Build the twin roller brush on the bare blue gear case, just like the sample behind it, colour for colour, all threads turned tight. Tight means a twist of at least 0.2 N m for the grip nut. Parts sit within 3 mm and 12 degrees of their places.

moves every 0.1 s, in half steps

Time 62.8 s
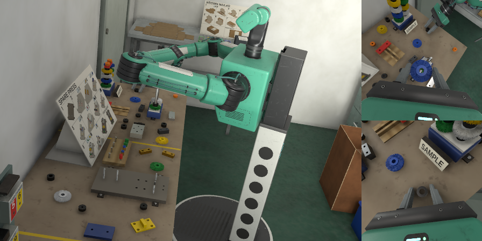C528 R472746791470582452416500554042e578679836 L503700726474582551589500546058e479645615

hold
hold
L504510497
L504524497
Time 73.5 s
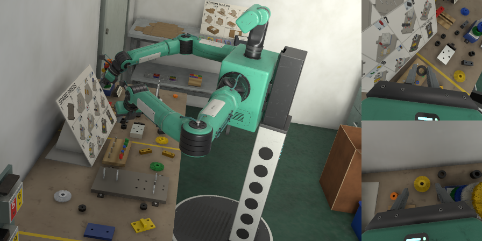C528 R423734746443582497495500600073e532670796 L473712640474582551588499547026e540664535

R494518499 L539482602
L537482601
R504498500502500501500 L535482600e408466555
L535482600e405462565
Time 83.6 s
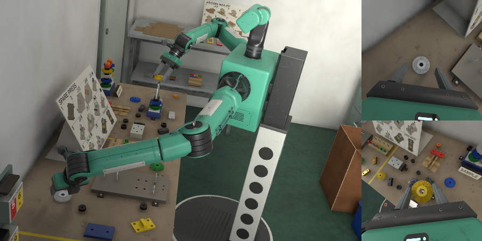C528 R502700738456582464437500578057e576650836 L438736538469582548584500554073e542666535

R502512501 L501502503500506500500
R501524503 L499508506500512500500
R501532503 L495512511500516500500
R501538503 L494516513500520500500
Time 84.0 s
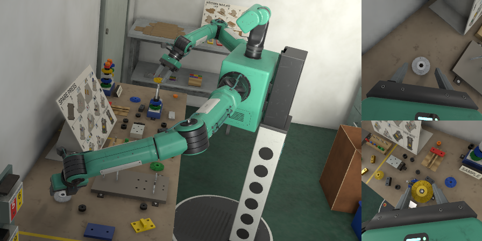C528 R502705738456582464437500578057e576653836 L437738539473582551588500547073e538664537

R502546501 L496520513500516500500
R503554499 L497524514498508499500
R503562499e492534498 L497522514
R503568499e490534497 L496520512
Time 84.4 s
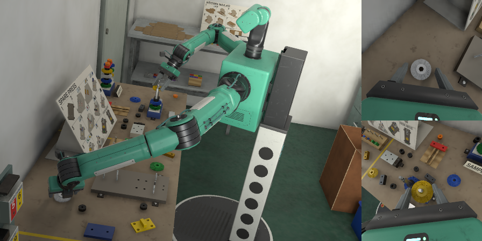C528 R502717738456582464437500578056e575660836 L436743542477582552592500540073e531664540

R503556499e495528497 L501512507e490506506
R503534499e496520498 Le497502501
R503516499e496510498
L502494501e494502504
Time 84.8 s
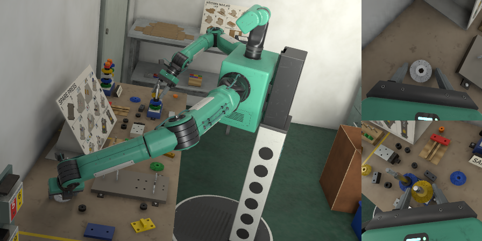C528 R502725738455582464437500578056e574664836 L435745543477582552591500540073e531664540

hold
hold
R502504501500500500517 L501496503500500500460
L502496501500500500460
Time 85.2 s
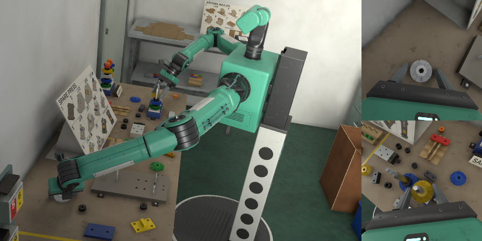C528 R502725738455582464437500578059e574664836 L435745543477582552592500540072e531665540

L502496501500500500460
L502496501500500500490
R507494504 L504492502500500500490
R519486512 L504470504499500502490
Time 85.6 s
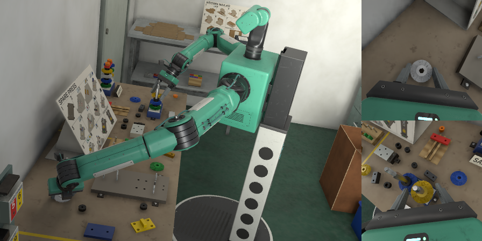C528 R502726738455582464437500578073e574665836 L435745543478582552592499540057e531665540

R526478524 L506448514
R519478543 L518440540502498501500
R506486559e550482521 L528446570502496501500e557504475
R490492573 L534454589500494500500e559504476
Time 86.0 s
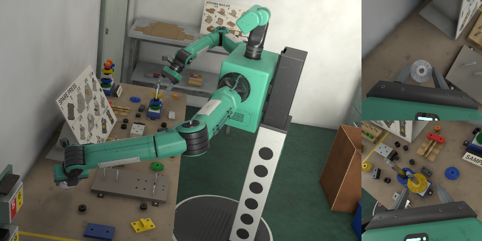C528 R505722747455582464437500578073e584662840 L438734551476582552591500542057e541665535

R480498581 L536458598500494500500e550504480
R479500570 L536460598500494500500e542508487
R487498549 L537460597503494499500
R494498526 L538462599503494499500
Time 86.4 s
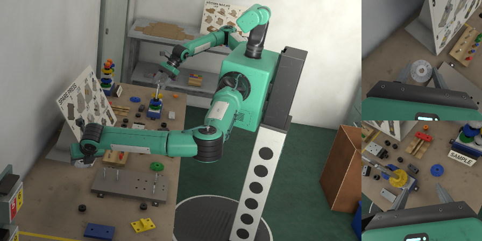C528 R501721761456582464437500578073e593660843 L446725573473582551589500546057e552667532

L538466599500494500500
L539468602500494500500
L539472602502494501500
L539476602502494501500e497500501
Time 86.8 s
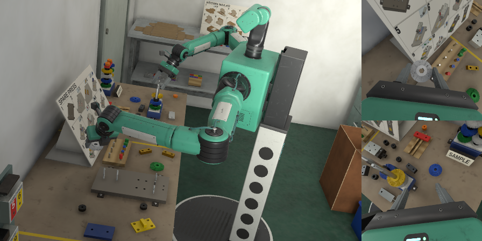C528 R501722762456582464437500578073e593661843 L454719595471582549586500551057e556667531

R502498501 L539478602501494498500e487502503
L539478602500494500500e478498505
L539482602500494500500e470492507
L540484603500494500500e459492511
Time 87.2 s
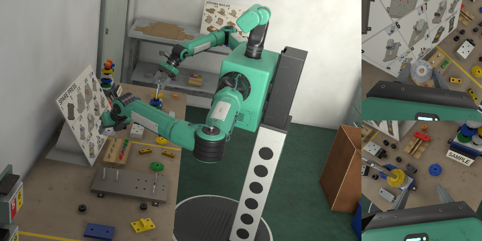C528 R501722762456582464437500578073e593661843 L462715617469582547584500555057e552666532

L539482605502494501500
L538484604503494499500
L538484604501494498500
L539484602500494500500
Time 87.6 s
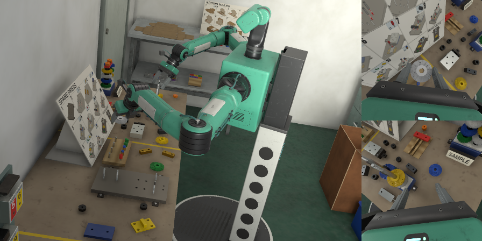C528 R501721762455582464437500578073e593661843 L471712640467582546581500559057e539663536

L540482603502494501500
L540482603502494501500e406474554
L539484602500494500500e397468567
L538484604500492500500e393468576
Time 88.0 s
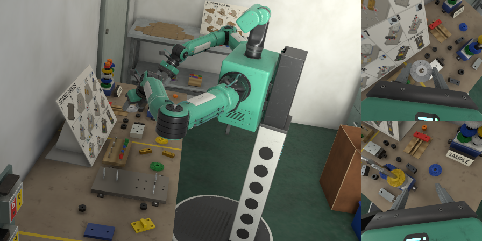C528 R501722762455582464437500578073e593661843 L479708662464582545578500562057e519658547

L539484602500492500500e395470590
L540482603502494501500e399468604
L540482603502494501500e405470614
L540484603501494498500e413470624
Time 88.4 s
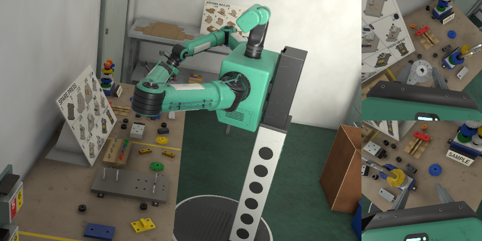C528 R501722762456582464437500578073e593661843 L487705685462582543575500566057e497651569

L540484603501494498500
L539482602500494500500
L540484603500494500500e448476644
L540484603502492501500e462474644
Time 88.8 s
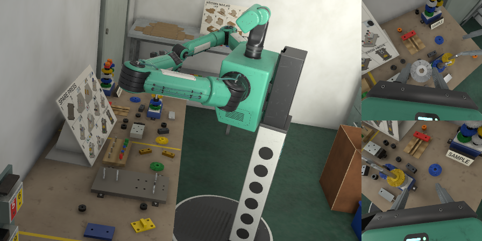C528 R501722762455582464437500578073e593661843 L496702708460582541572500570057e482645600

L539484597502494501500e477478636
L531486580502496501500
L523490556500496500500
L513494527
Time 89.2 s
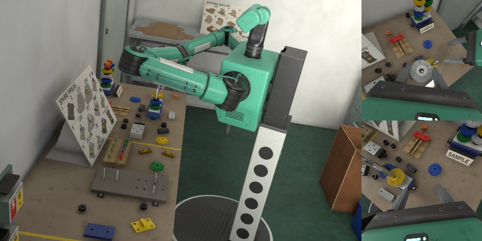C528 R501722763455582464437500578073e593661843 L502700726458582539568500573057e479641625

L505496507
hold
hold
hold
hold
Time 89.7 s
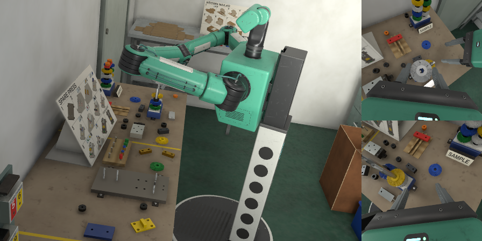C528 R501722763455582464437500578073e594661843 L503699727458582539568500573057e479641626

L500498496
R500498496 L501500494
L501500494
R502498496
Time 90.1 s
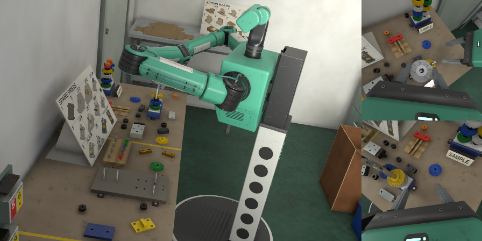C528 R500722762455582464437500578073e593661843 L503699726458582539568500573057e479641626

hold
hold
L503510499500502500500
L503520499500504500500
L502528496
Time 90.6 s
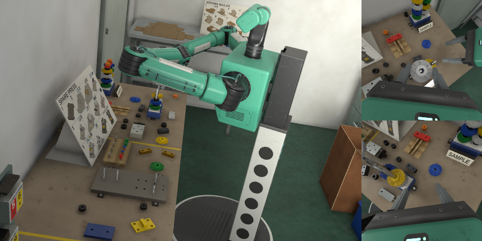C528 R501722762455582464437500578073e593661843 L503702727459582539569500572057e478643626

L500534496
L502540496
L503544499e494526504
L501552498e497530510
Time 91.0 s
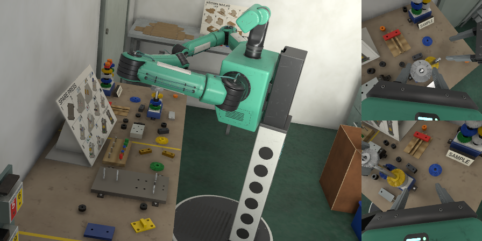C528 R501722762455582464437500578073e593660843 L503711726459582540570500572057e477649627

L501556498e494538504
L501546498e497534505
L501530498e497522501
L504514497e498514499
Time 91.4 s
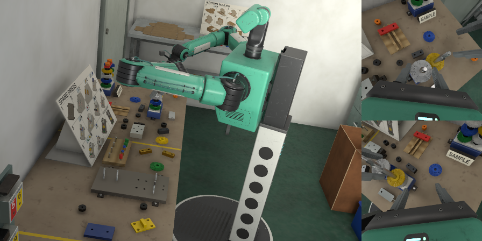C528 R501722762456582464437500578073e593661843 L503721726459582540570500572057e477655628

Le501502503
L501500498
hold
R501498498500500500469 L501500498500500500516
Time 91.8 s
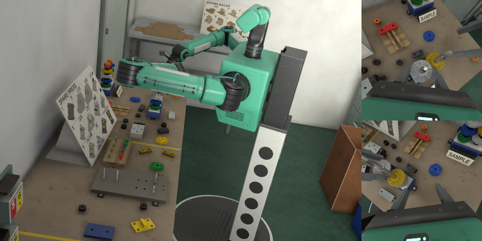C528 R501722762455582464437500578073e593661843 L503721726459582540570500572057e477655628

hold
L501500498
hold
R505496494 L503494495
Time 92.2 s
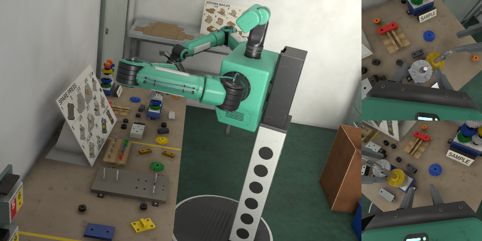C528 R501722762456582464437500578042e593661843 L503721726459582540570500572073e477656628

R518492478500496500500 L513476487
R534488459502490501500 L521452477
R554482437502484501500 L523428462e505456467
R564478420500482500500 L513416451e511444447
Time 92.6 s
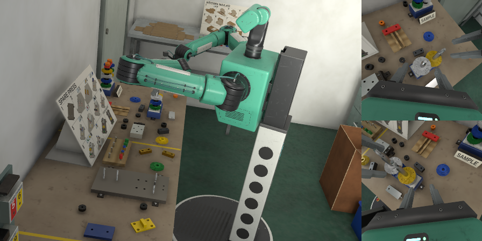C528 R507719754458582461432500573042e593660843 L506712722459582540570500572073e477650624

R562482410500480500500 L478424445e515454416
R554492404500478500500 L441438444e521468390
R539504399500476500500 L421448443
R526516394501476498500e405510462 L418452446
